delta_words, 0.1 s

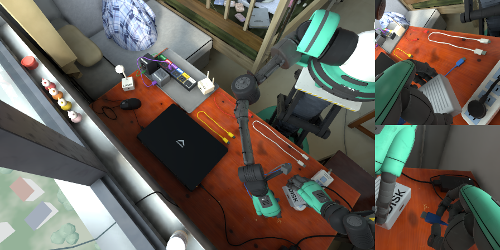R 290 772 23, 36 93 9, 28 -1 -96, 5, tips 17 32 107, 19 59 108, 6 45 62, -10 43 56, -22 42 51. L 404 756 52, 0 100 -1, 26 -1 -97, 69, tips 15 -9 125, 21 -93 125, 4 -94 125, -12 -94 121, -28 -89 109. Base. Camera 878, -3 91 41, 100 3 0

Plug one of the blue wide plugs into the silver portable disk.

R left 1 up 1 tipaway 0 close 5t500507497i501491495m500500501r500500500l500500500 L up 1 tipaway 0 close 14t505441476i499536496m500520498r501510500l500500500 B500500500
